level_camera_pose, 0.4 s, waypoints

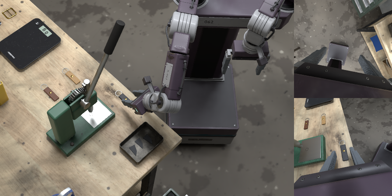R 9 1473 813, -47 74 47, 71 0 71, 46. L 392 1291 834, 0 100 0, -100 0 0, 110. Camera 1528, 4 87 48, 100 -5 0
R502868453453574547571500571046 L598823459500600500400500500110

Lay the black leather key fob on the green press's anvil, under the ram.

R502878453
